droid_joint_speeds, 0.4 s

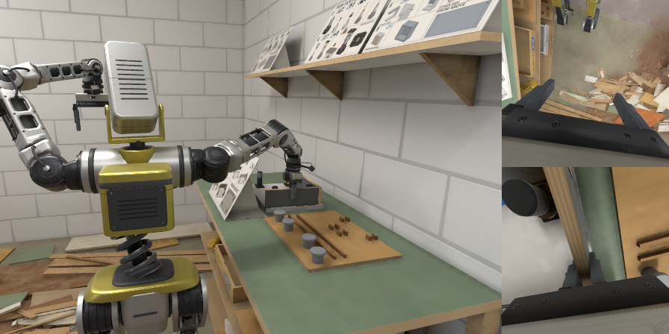R joints -55 122 -1 50 -31 64 56, 397 -645 910, 1 1 -100, -100 8 0, 16. L joints 154 29 -122 89 -37 99 -132, 373 153 1246, 0 0 -100, 0 100 0, 110. Torso joints 401. Base. Camera -930 -49 1371, 93 -28 -22, -28 -96 1

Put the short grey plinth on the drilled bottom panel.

[0.00, 0.00, 0.00, 0.01, 0.00, -0.01, 0.01, 0.73, 0.00, 0.00, 0.00, 0.00, 0.00, 0.00, 0.00, 0.00, 0.000, 0.000, 0.000, 0.000]
